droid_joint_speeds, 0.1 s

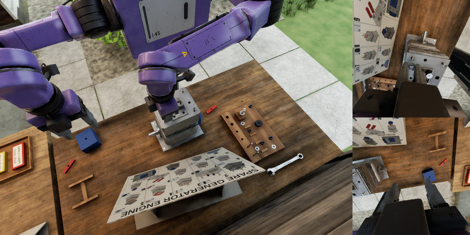R joints 135 87 67 119 -25 -137 86, 389 -385 1127, 0 0 -100, -1 -100 0, 60. L joints 103 -8 86 75 -42 -106 26, 418 -153 1054, 0 0 -100, -100 0 0, 16. Torso joints 791. Base. Camera 673 -217 1539, -43 16 -89, 43 90 -4

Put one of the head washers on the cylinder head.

[0.00, 0.02, 0.00, 0.00, 0.00, -0.02, 0.00, 0.36, -0.01, -0.03, 0.01, -0.03, 0.00, -0.02, 0.02, 0.86, 0.000, 0.000, 0.000, 0.00]
